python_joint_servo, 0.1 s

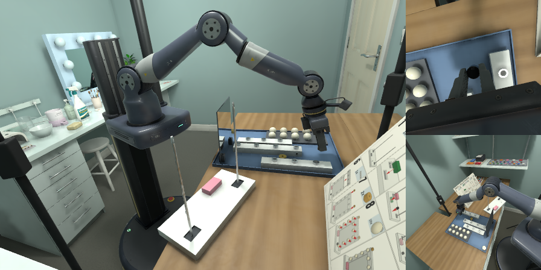R joints -26 73 45 1 47 -4, 671 297 69, 22 12 -97, 48 -88 0, 23. Torso joints 580. Base. Camera 843 -413 454, -66 62 -43, 72 68 -12
arm.servo_j([-0.447, 1.270, 0.793, 0.019, 0.820, -0.064])
arm.gripper.move(0.023)
torso.move(0.580)
base.move(0.000, 0.000, 0.000)

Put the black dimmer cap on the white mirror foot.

arm.servo_j([-0.465, 1.130, 0.985, -0.015, 0.807, 0.016])
arm.gripper.move(0.000)
